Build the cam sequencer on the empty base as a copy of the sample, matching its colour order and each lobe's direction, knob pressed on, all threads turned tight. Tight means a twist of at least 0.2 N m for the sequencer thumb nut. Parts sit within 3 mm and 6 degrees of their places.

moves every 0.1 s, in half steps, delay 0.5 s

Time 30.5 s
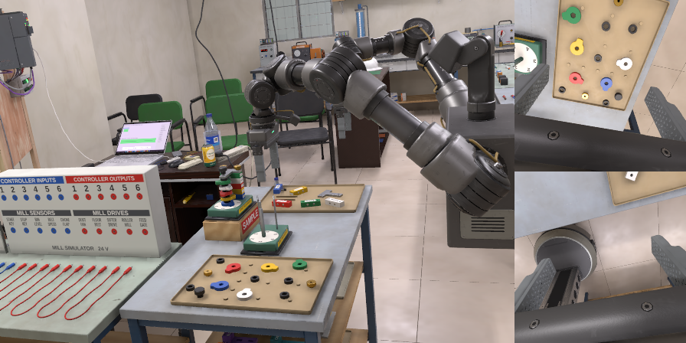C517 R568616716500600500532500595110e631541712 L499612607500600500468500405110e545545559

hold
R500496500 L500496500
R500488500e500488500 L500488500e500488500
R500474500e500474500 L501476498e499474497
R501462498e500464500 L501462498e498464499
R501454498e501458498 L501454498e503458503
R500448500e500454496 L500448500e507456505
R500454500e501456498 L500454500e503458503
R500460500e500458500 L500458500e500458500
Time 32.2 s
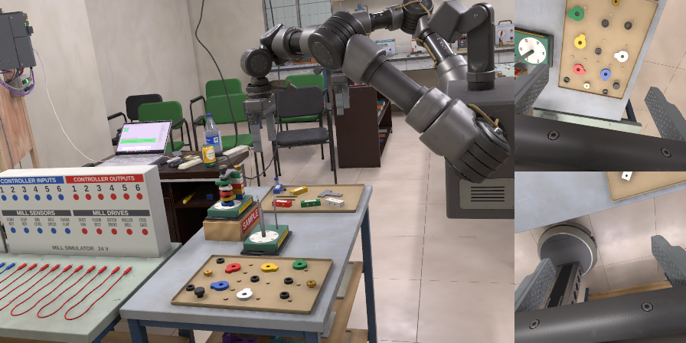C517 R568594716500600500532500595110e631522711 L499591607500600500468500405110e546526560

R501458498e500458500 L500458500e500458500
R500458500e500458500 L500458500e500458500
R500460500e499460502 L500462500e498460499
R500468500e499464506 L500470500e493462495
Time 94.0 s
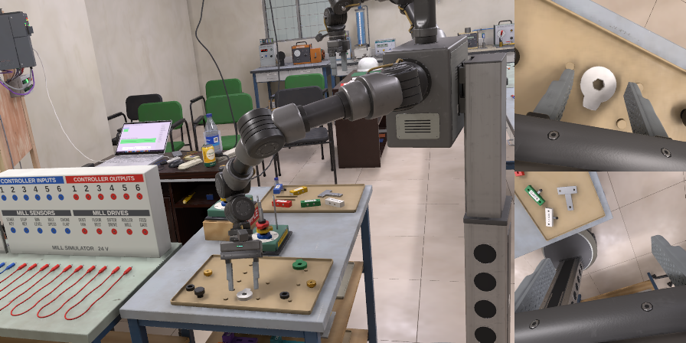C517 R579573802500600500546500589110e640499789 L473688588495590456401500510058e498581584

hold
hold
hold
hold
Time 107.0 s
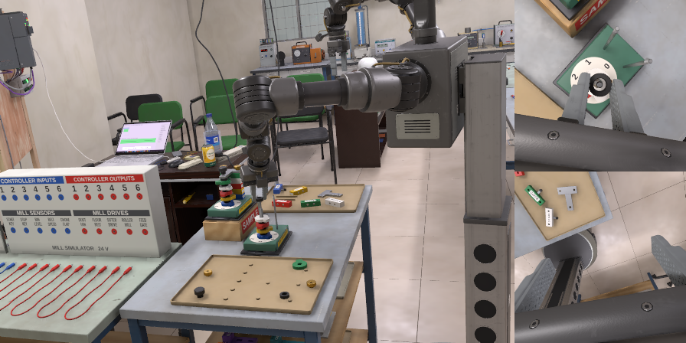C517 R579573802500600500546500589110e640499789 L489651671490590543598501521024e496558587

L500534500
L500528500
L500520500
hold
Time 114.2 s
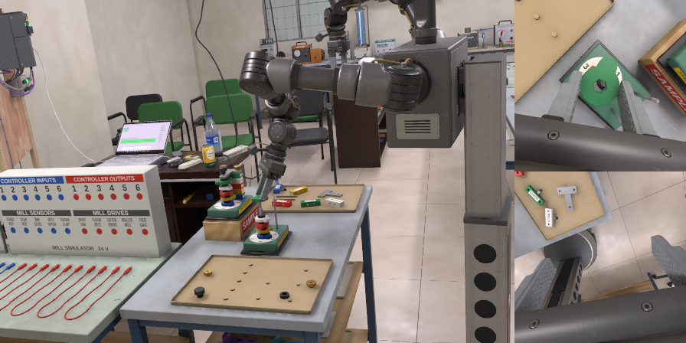C517 R579573802500600500546500589110e640499789 L489648668458590488472500596041e500547633

hold
hold
L501502498
L502504496499498502500
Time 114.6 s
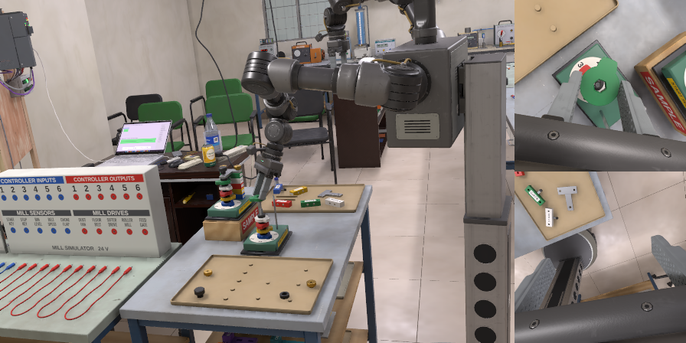C517 R579573802500600500546500589110e640499789 L488649670459590484462500593041e502547638

L502512496
L500522500
L500528500
L500530500
L500532500
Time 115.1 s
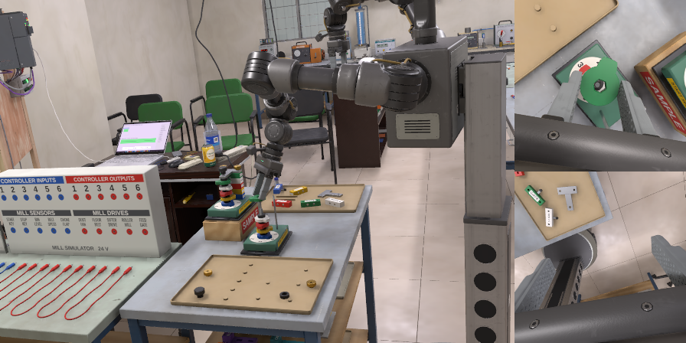C517 R579573802500600500546500589110e640499789 L488649670460590484462500593041e502548638

L501532498
L501528498
L500522500
L500514500
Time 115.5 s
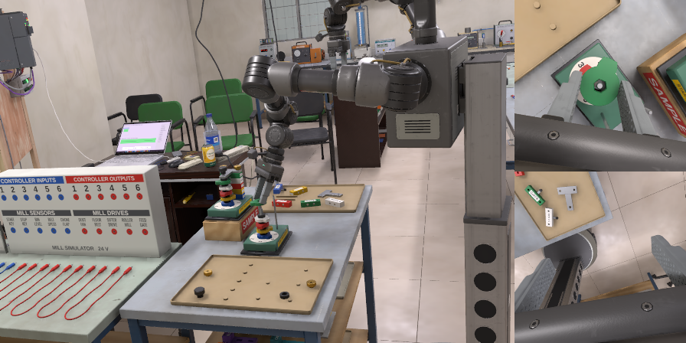C517 R579573802500600500546500589110e640499789 L488654670459590483462500592041e502552640

L500506500
hold
hold
L500502500500500500513
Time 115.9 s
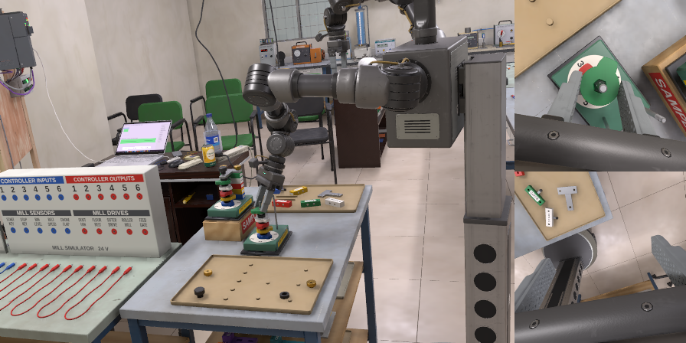C517 R579573802500600500546500589110e640499789 L488660670459590483462500592041e502557641

hold
hold
hold
hold
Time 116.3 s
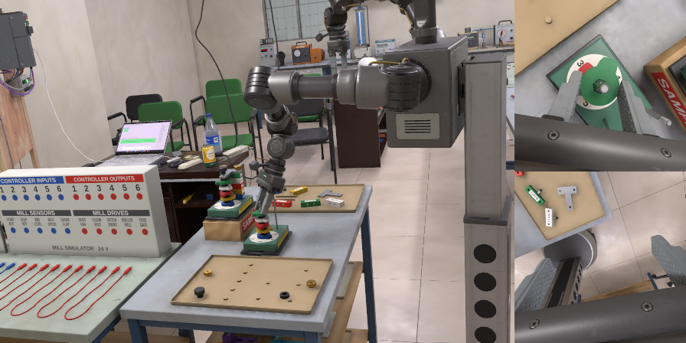C517 R579573802500600500546500589110e640499789 L488661670459590483462500592041e502558641

L500478500
L501450498
L501428487501496498500
L505420469501492498497e497434466
L509450445502486496500e492452453
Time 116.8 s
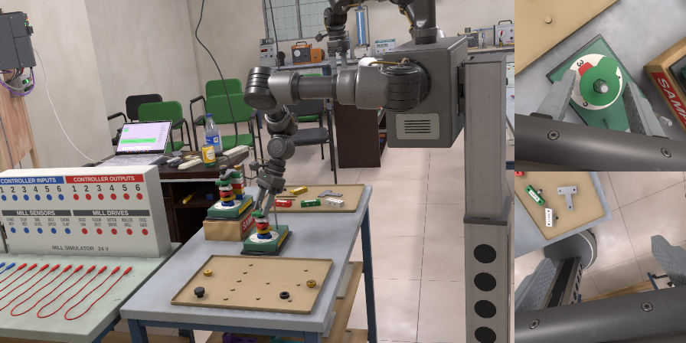C517 R579573802500600500546500589110e640499789 L488662670459590483462500592054e502558641

L512496418502478494500
L512528401503472493500
L512538401503472493497
L514542402503472493500
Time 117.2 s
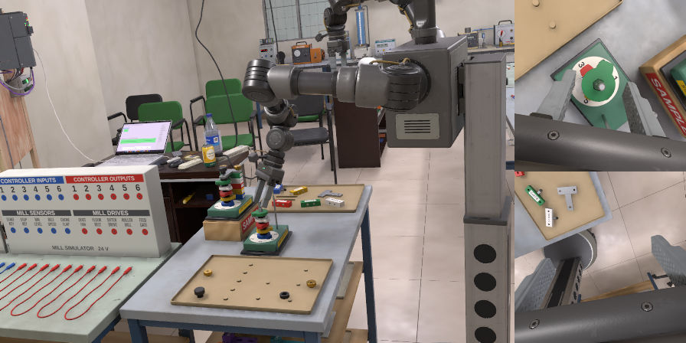C517 R579573802500600500546500589110e640499789 L488650668460590483460500592054e501547636

L515540404503474493500
L515538406504474495500e492524418
L515540404504474495497
L515540406504474495500
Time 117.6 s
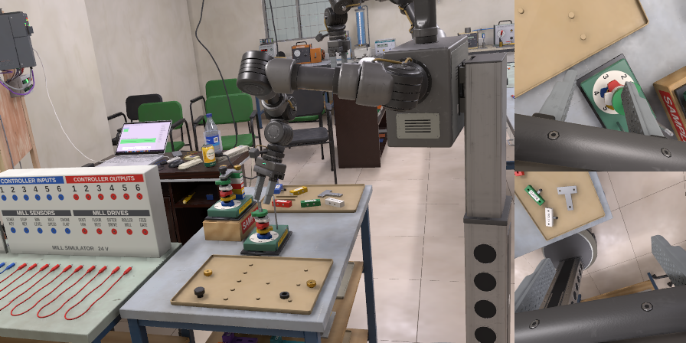C517 R579573802500600500546500589110e640499789 L491650651466592479445499584048e497548621

L515542404507472494500
L515542406507472494500e515540389
L515540406506474496496e523542388
L515542406505474498500e534550382
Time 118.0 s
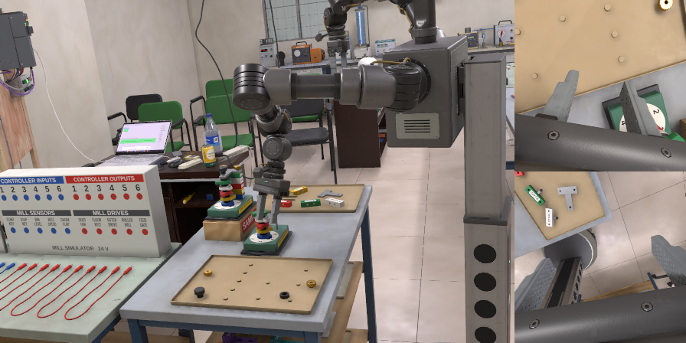C517 R579573802500600500546500589110e640499789 L494659630475594476430500571045e495554603

L514540408505474498500e542544388
L514538412505476498500e548538399
L512534422505478498500e548528410
L508526440505484498500e539516434
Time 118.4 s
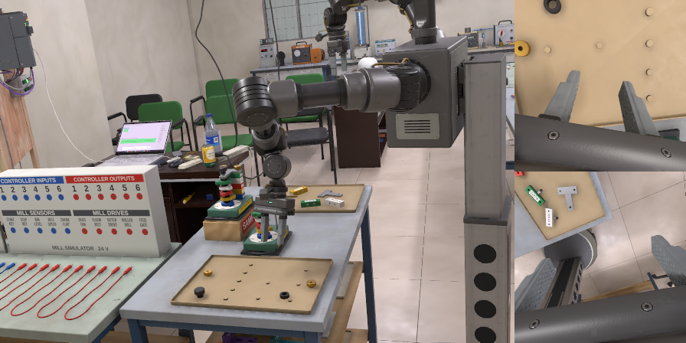C517 R579573802500600500546500589110e640499789 L497668609484596475417500555041e498563579

L505518459503488499500e529516458
L502510479
L501504492500498500500
hold
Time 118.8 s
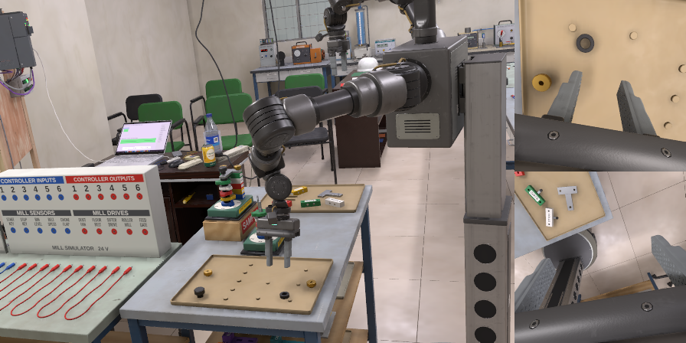C517 R579573802500600500546500589110e640499789 L499675592490597477409500540041e505570561

hold
L502524501
L503548499
L503552499502500501500
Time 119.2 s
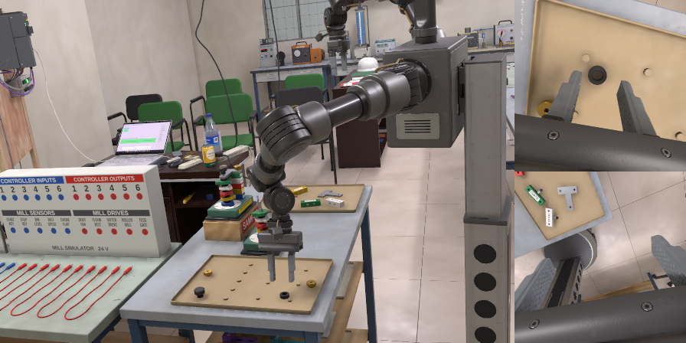C517 R579573802500600500546500589110e640499789 L500680582493597478405500532041e511573551

L500540500
L499520502
hold
hold
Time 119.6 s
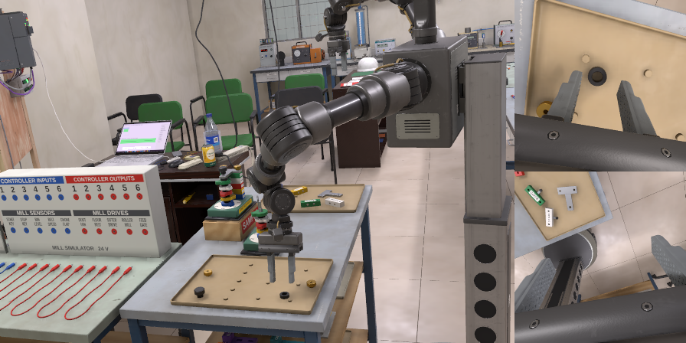C517 R579573802500600500546500589110e640499789 L500683582493597478405500531041e510576552

L501500498500500500468
L501500498
hold
hold
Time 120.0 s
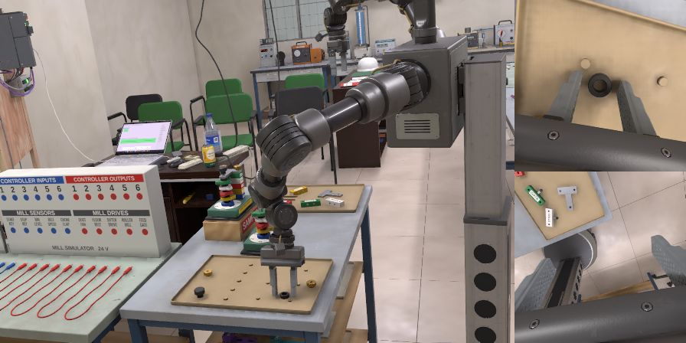C517 R579573802500600500546500589110e640499789 L500690582493597479405500531041e510579553

hold
hold
hold
hold
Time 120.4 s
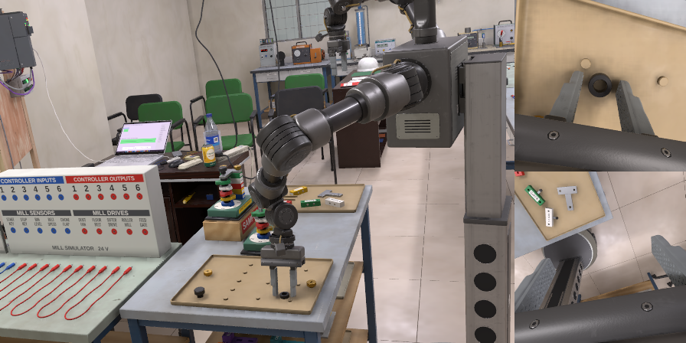C517 R579573802500600500546500589110e640499789 L501690582493597479405500531025e510579553

L498472510
L497446523
L493440551
L490448578e460478561
L485452594e452476580
L485454594
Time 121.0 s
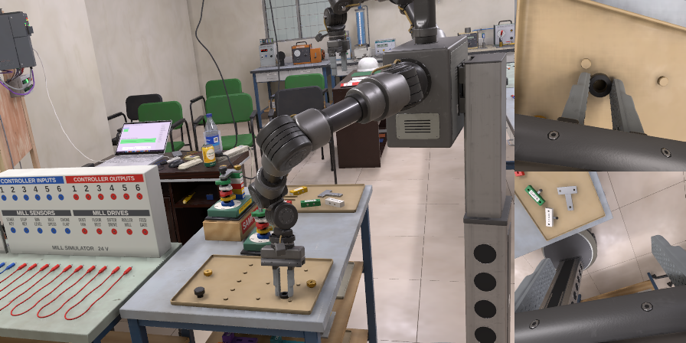C517 R579573802500600500546500589110e640499789 L501690582493597479405500531024e510578553

L485452594
L486452592e465460592
L487454590e469452596
Re501500503 L488452593e476450596
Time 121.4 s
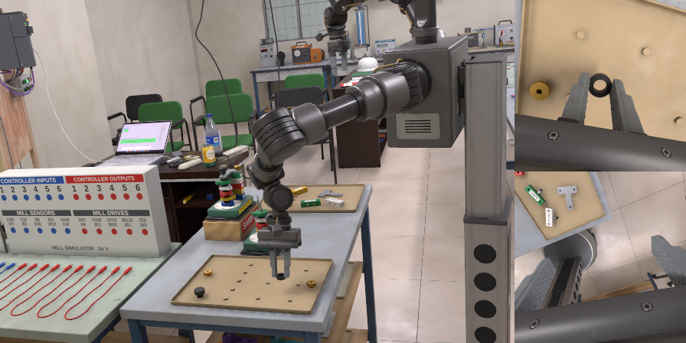C517 R579573802500600500546500589110e640499789 L499677595492598479405499532024e504573563

L487454595500498500500e484452593
L485454594e491458592
L486454592e497456588
L486454592e502452586
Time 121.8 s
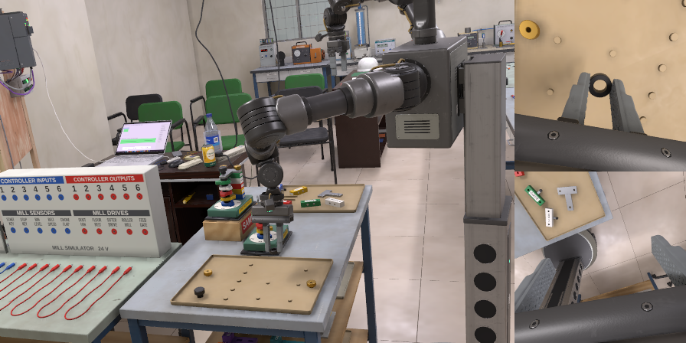C517 R579573802500600500546500589110e640499789 L496667615493597479405500531024e497565583

L486458592e506462586
L485466594e510476587
L487478590e514482584
L488490582e518480580
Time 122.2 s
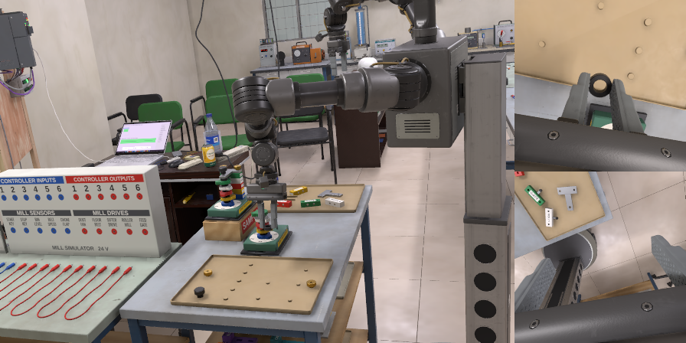C517 R579573802500600500546500589110e640500789 L493657635493597479405500531024e495555603

L491500566e516494568
L492504549e512500547
L495506531e507508529
L497502516e504508517
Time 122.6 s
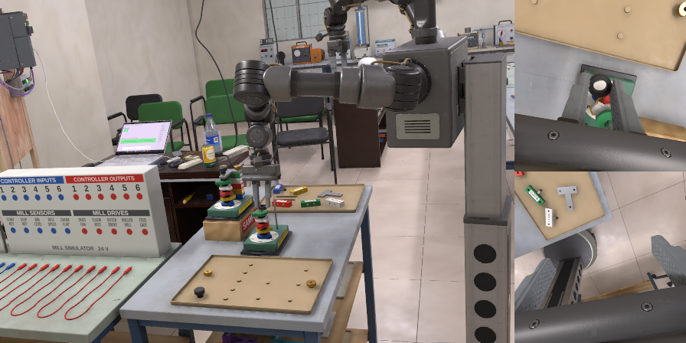C517 R579573802500600500546500589110e640499789 L491649655493597479405500531024e497549622

Le501504507
hold
hold
L500500500
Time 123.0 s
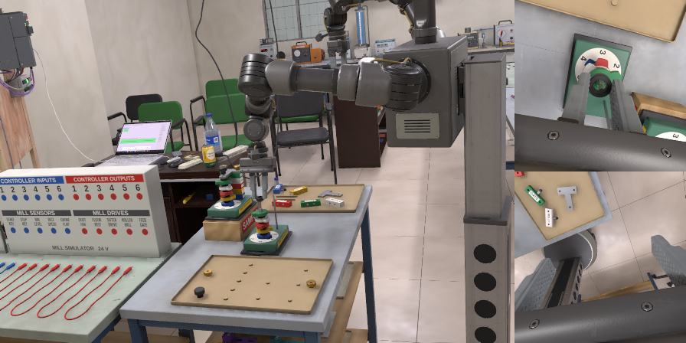C517 R579573802500600500546500589110e640499789 L489649669493597479405500531024e500548633

hold
L501502498
L501506498
L501514498
L500522500
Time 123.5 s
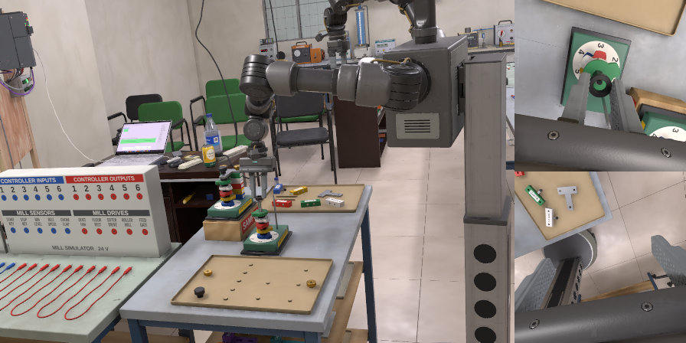C517 R579573802500600500546500589110e640499789 L489649670493597479405500531024e500549634

L498524499
L498524499
L500524500
L502524501
L500520500
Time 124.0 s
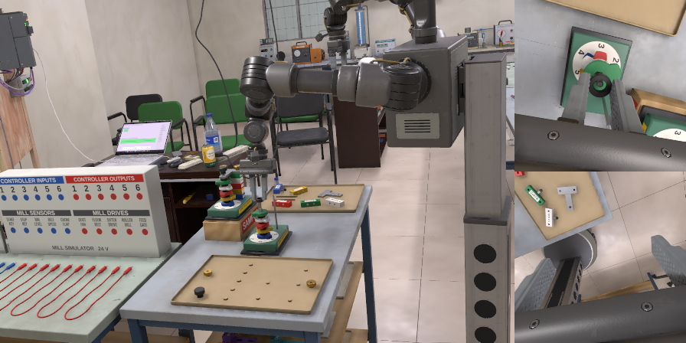C517 R579573802500600500546500589110e640499789 L489651670493597479405500531024e500550634

L500516500
L501508498
L501502498
hold
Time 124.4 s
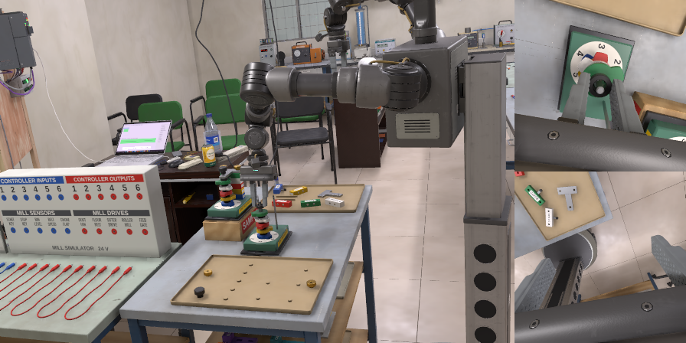C517 R579573802500600500546500589110e640499789 L489657670493597479405500531024e500555635

hold
hold
hold
hold
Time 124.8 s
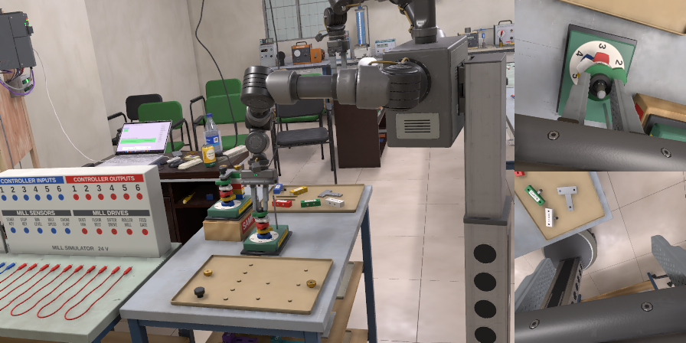C517 R579573802500600500546500589110e640499789 L489660670493597479405500531024e500557635

L499500497
hold
hold
L501500498500500500512
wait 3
L500500500
hold
L500486500
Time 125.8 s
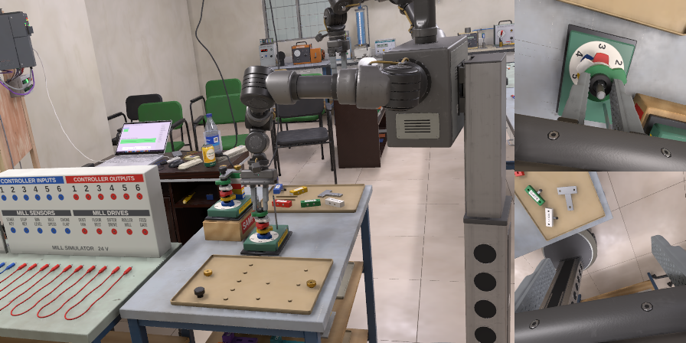C517 R579573802500600500546500589110e640499789 L489660670493598479405500531024e500557635

L499464497503500499500
L493442491508500497500e495452465
L489428480515500496500
L486426472518500493500
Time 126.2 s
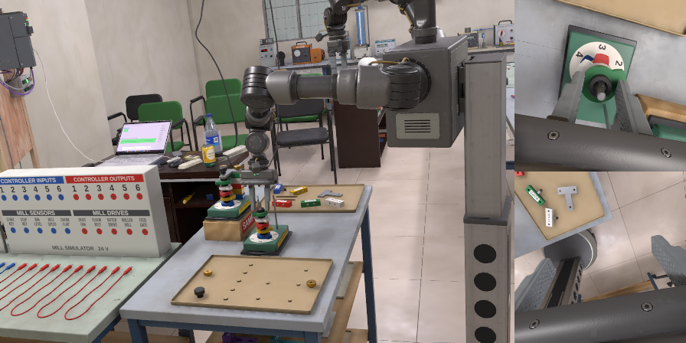C517 R579573802500600500546500589110e640499789 L489660669493597479405500531036e500557635

L484432471520500494500
L485454474518500493500
L487480479516500494500
L491498485511500496500
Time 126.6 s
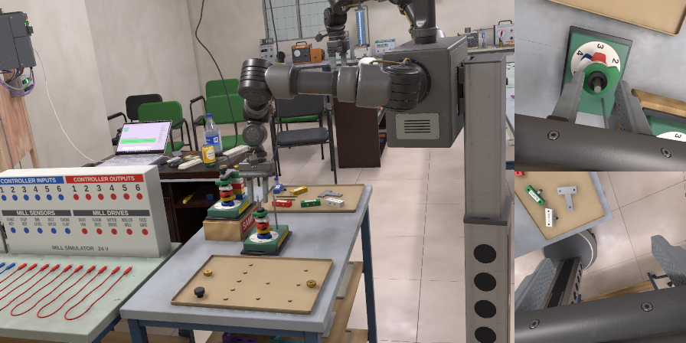C517 R579573802500600500546500589110e640499789 L487649668495599484405500531036e498548627

hold
hold
hold
hold
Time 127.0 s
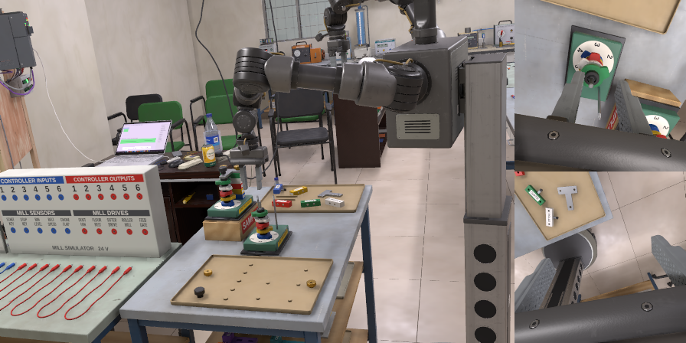C517 R579573802500600500546500589110e640499789 L484638662499600498405500531036e497542610

hold
R501498503
R507496509
R514494519501500503500
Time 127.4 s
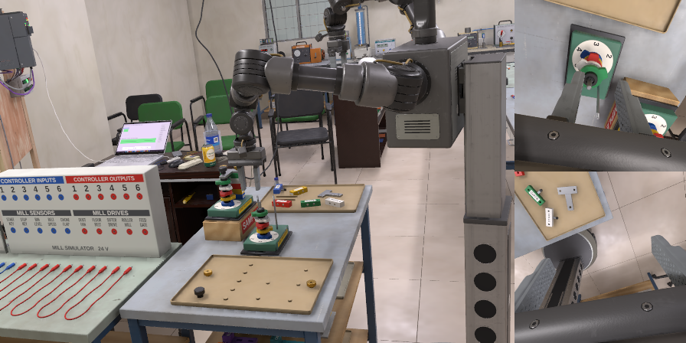C517 R579573802500600500546500589110e640499789 L484639661500600500405500531036e497543607

R522492529502500505500
R532490538504502506500e537496501
R539488545506502507500e542494499
R547486553506502507500e550498500
R557488560506502507500e556504502
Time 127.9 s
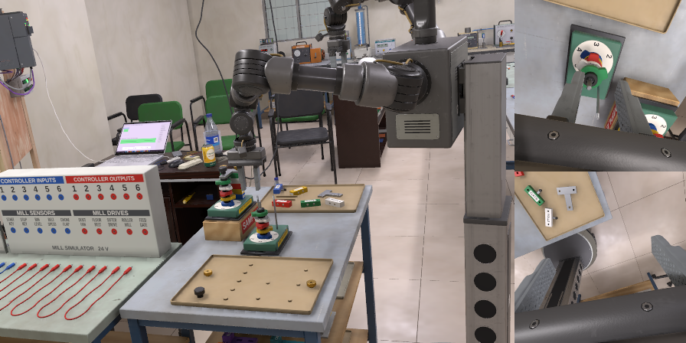C517 R580573803500600500546500589110e642500789 L483639661500600500405500531036e497543607

R565492565505502509500e565510502
R575496568505500509500e569514502
R584502567505500509500e573520503
R592510568505500509500e576526505
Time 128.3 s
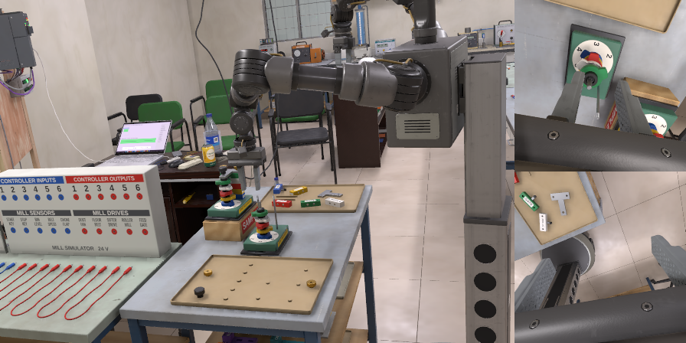C517 R587570812495600503547500588110e651499790 L484639661500600500405500531036e497543607

R597520564505498509500e578532506
R600532561503496508500e578542506
R599546554503494508500e574550506
R597560548502492505500
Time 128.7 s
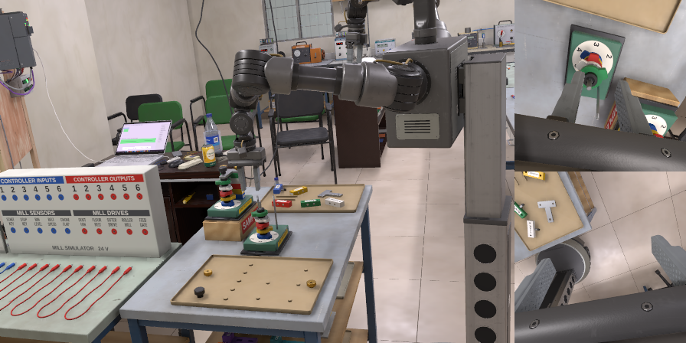C517 R602569826488599506547500588110e666502790 L484639661500600500405500531036e497543607

R592574540500490504500
R584586532498486504500
R572598525498482504500e551580513
R556606516498480504500e541584516
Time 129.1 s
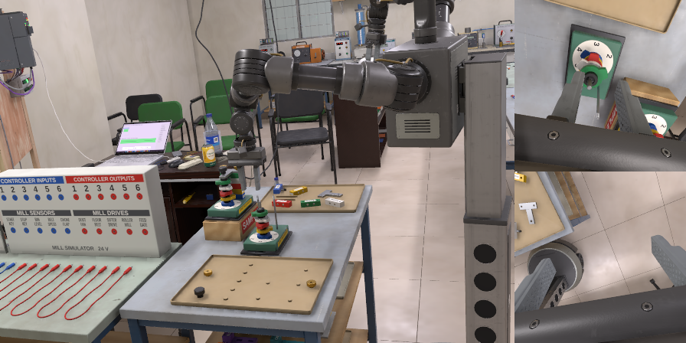C517 R623575839481598508545501589110e684512791 L484639661500600500405500531036e497543607

R541612507497476503500e527584518
R526616500497470501500e513582521
R511612496497466501500e501580522
R498610490498464499500e492578523
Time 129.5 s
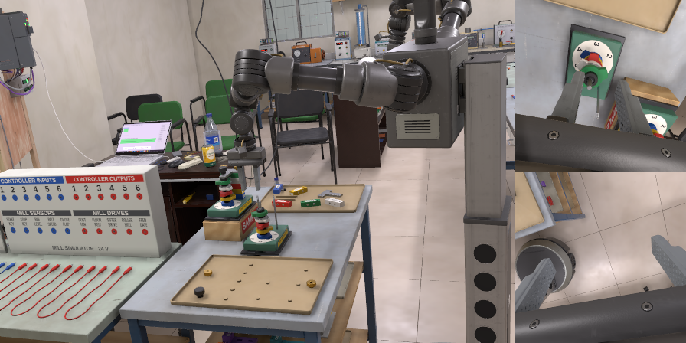C517 R642591847476597506537504593110e696527793 L484639661500600500405500531036e497543607

R486602487500462500500e483574523
R475594487503458499500e477564523
R468584488503456497500e465552526
R465576489503456497500e456546527
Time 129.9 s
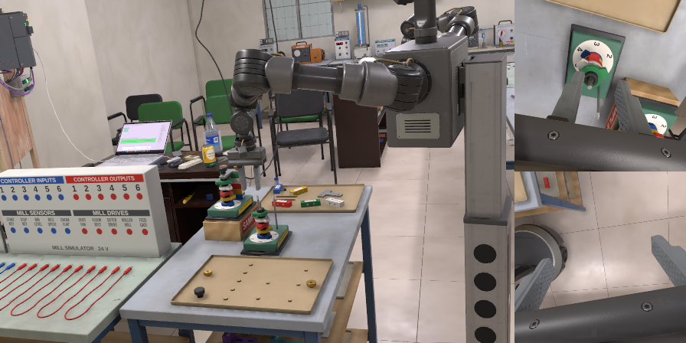C517 R650616849473596498517506598110e700545798 L484639661500600500405500531036e497543607

R459562493506454496500e454536526
R460550498509454495500
R462540501509456495500
R465528506509458495500e453518517
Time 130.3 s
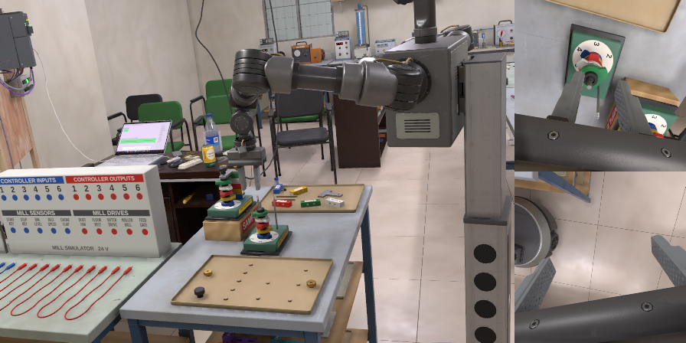C517 R646638846475596490487506599110e694559803 L484639661500600500405500531036e497543607

R467520510511460494500e452502516 Le501498503
R469510515511462494500e454494515 Le501498503
R474502519512464492500e458492517
R479498519512466492500e463490510
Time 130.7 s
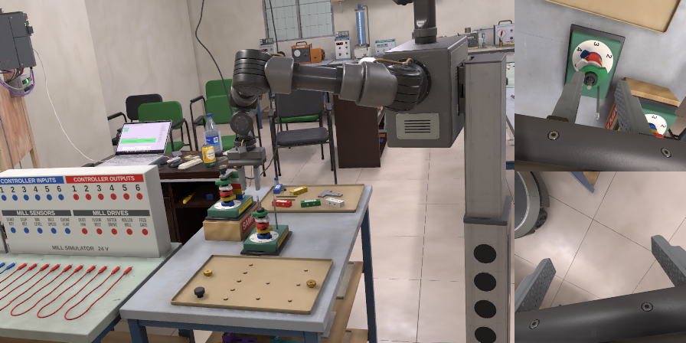C517 R638651845482597487454503589110e684566808 L484639661500600500405500531036e497543607

R481494518510470491500e465488506
R488492519509476493500e472488505
R489490519509480495500e479490504
R491492516507482494500e478488506
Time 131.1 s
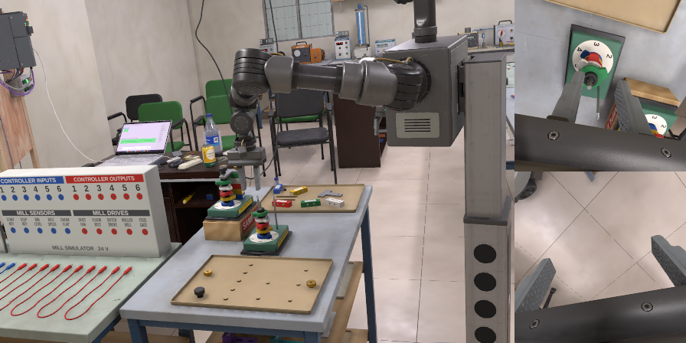C517 R631654848489599490430500571110e674566811 L484639661500600500405500531036e497542608

R493492512507486494500
R495492511506490496500
R498494506503494499500
hold
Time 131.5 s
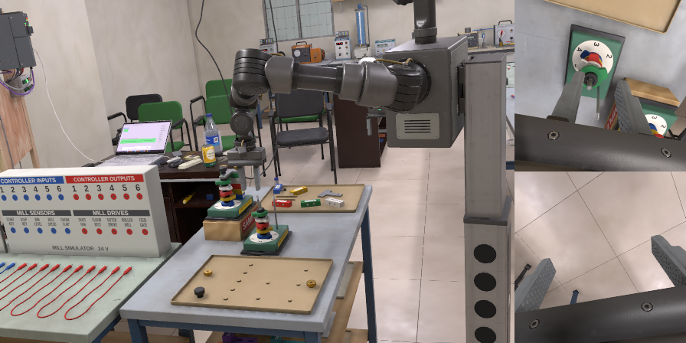C517 R627653852496600495417499556110e669564812 L484639661500600500405500531036e497542608

hold
hold
R500500500 B500500504
B500500511
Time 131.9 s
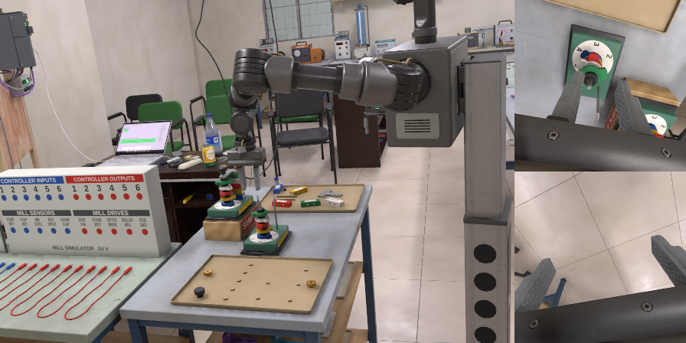C517 R626651855500600500411500546110e665562813 L484639661500600500405500531036e497542608

B500500521
R496498498 L499500497 B500500530
B500500540
R496498498501498498500 B500500548
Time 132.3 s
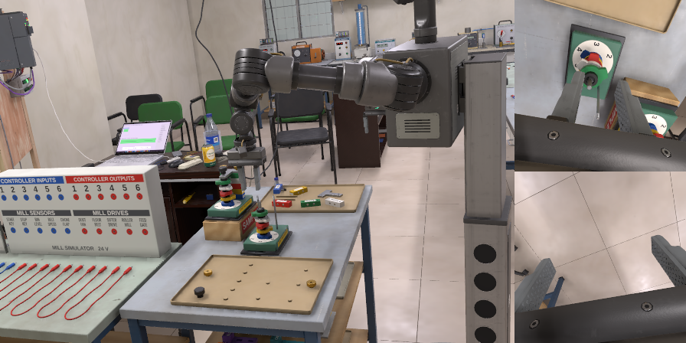C517 R625651855499600500411500546110e664562813 L484639661500600500405500530036e497542607

L500500496 B500500556
R499500497 B500500562
B500500568
R499498497 B500500572
